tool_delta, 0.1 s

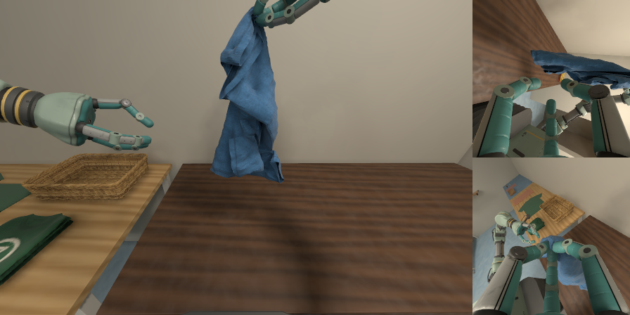R 49 -97 383, -82 50 28, 57 71 41, 0, tips 0 -8 146, 9 5 142, -4 4 147. L -202 119 326, 82 42 39, 11 -79 61, 39, tips 0 26 147, 24 -14 147, -24 -14 147. Base. Head 0 28. Camera 1311, 0 47 88, 100 0 0

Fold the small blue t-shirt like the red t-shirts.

R501511500487512511540t500531476i471483475m536476460 L508491504508501501490t500497499i496502499m504502499 B500500500 E500501
